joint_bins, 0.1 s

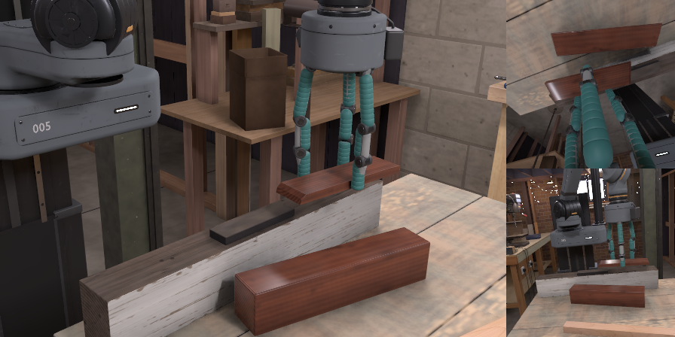R joints -8 -34 20 120 -12 47 8, 444 232 131, 0 1 -100, 38 -93 -1, 66. Torso joints 864. Camera 893 -364 418, -66 66 -36, 70 71 1

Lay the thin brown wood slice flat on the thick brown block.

134 132 131 125 129 129 122 113 128
